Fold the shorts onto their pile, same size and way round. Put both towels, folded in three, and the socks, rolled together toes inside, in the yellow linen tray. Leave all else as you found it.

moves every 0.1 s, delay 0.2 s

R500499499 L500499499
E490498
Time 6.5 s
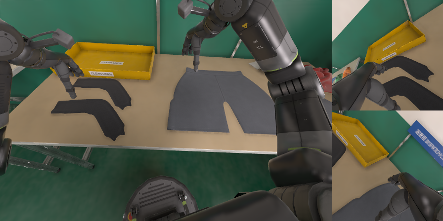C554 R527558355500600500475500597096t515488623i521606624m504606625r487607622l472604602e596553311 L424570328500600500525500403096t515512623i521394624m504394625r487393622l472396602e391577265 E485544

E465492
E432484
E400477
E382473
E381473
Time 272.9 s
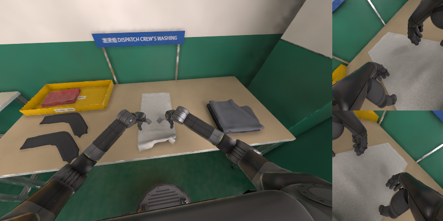C548 R507656360500600499470501595055t515512624i521582625m504582625r487583622l472584609e579616291 L461656356500600500485500401056t515488624i521418625m504418625r487417621l472415609e412617268 E492548

hold
R500498499
R500499499 L500499499
R500501499 L500502499
R500504499 L500504499
R500505499500499500500 L501504499
R500504499 L501504499
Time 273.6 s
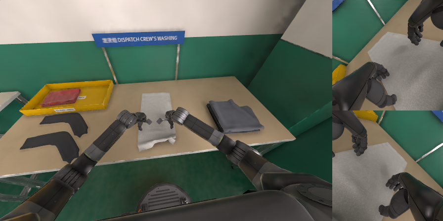C548 R507656360500600500471500596055t515512624i521582625m504582625r487583622l472584609e579616291 L461656356500600500485500401056t515488624i521418625m504418625r487417621l472415609e413618268 E492548

R500504499 L500504499
R500504499 L500504499
R500504499 L500504500
R500504499 L500504499
R500504499 L500504499
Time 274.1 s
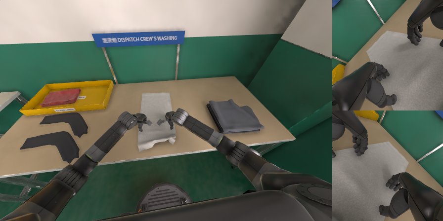C548 R507659360500600500470500595055t515512624i521582625m504582625r487583622l472584609e579617290 L461659356500600500485500401056t515488624i521418625m504418625r487417621l472415609e413618267 E492548

R500504499 L500504499
R500504499i500501500 L500504499
R500499499 L500499499
Lm500499501
Rt501499501m500501501
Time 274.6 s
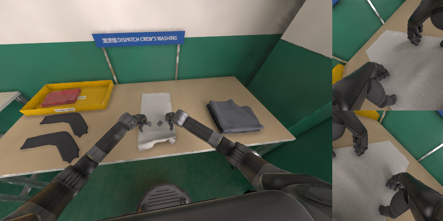C548 R507661360500600500470500595055t515512624i521582625m504582625r487583622l472584609e578617290 L462661357500600500485500401055t515489624i521418625m504418625r487417621l472415609e414619267 E492548

hold
Lt499501500
Li501499500
hold
R500500499 Lm500499500
R500501499t500500499 L500501499
R500502499 L500502499
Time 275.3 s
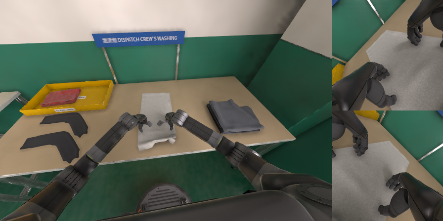C548 R507661360500600500470500595056t515511625i521583625m504582626r487583622l472584609e578617290 L462661356500600500485500401056t515489624i521417625m504418625r487417621l472415609e414619267 E492548

hold
R500502499 L500502499
Rm500500499
Ri500499500 L500503499i499500500
R500502499i500499501 Lt500500501
hold
Rm500500501
Rt500500501 Lt501500500
Rt500504501i500497500m500497501r500496500l500496500 Lt501498499i500504500m500503500r500504500l500505500
Rt500505500i500496499m500495500r500495500l500495500 Lt500497499i500505500m500505500r500505500l500506500
